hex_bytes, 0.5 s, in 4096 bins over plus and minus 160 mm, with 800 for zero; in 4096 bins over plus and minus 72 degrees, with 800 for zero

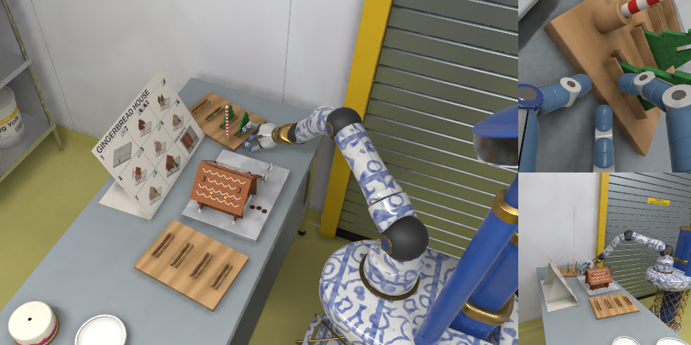R -7 1287 1327, -67 56 49, 28 -42 86, 27, tips 0 -22 147, 19 11 147, -18 9 145. Base. Camera 1313, 2 74 67, 100 -3 0

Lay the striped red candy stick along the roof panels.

7F88CC8908428207D7CA78008008008008008007F1815817800800800
